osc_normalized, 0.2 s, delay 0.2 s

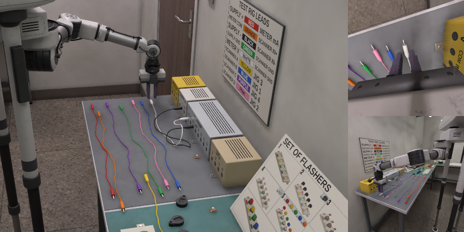R 780 132 39, 0 0 -100, 92 -38 0, 19. Base. Camera -253 -1430 946, 53 71 -47, 82 -58 5

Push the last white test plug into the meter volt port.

[0.000, 0.001, -0.045, 0.000, 0.000, 0.000, 0.66, 0.000, 0.000, 0.000]
